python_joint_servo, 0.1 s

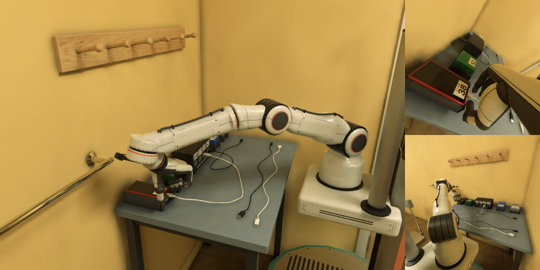R joints -48 63 38 -82 141 81, 583 402 42, 0 -6 -100, 0 -100 6, 14, tips 26 40 155, 25 90 156, 9 61 103, -14 57 90, -30 56 80. Torso joints 417. Base. Camera 70 1157 620, 42 -83 -36, -90 -45 -2
arm.servo_j([-0.832, 1.095, 0.663, -1.435, 2.459, 1.414])
arm.gripper.move(0.014)
arm.move_thumb(0.026, 0.040, 0.155)
arm.move_index(0.025, 0.090, 0.156)
arm.move_middle(0.009, 0.061, 0.103)
arm.move_ring(-0.014, 0.057, 0.090)
arm.move_little(-0.030, 0.056, 0.080)
torso.move(0.417)
base.move(0.000, 0.000, 0.000)

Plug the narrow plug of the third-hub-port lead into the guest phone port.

arm.servo_j([-0.847, 0.942, 0.894, -1.272, 2.261, 1.566])
arm.gripper.move(0.015)
arm.move_thumb(0.026, 0.041, 0.155)
arm.move_index(0.024, 0.090, 0.156)
arm.move_middle(0.009, 0.062, 0.104)
arm.move_ring(-0.014, 0.057, 0.093)
arm.move_little(-0.030, 0.055, 0.083)
